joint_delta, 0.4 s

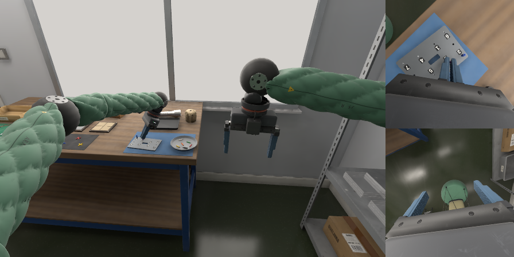R joints 96 36 -81 118 -81 98 -98, 640 -49 230, 0 0 -100, 0 -100 0, 110. L joints 93 30 -111 52 89 -102 148, 975 442 29, -31 39 -87, 79 62 0, 4. Torso joints 616. Camera 156 18 551, 86 17 -47, 19 -98 0

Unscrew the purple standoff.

L500500500500500499499515
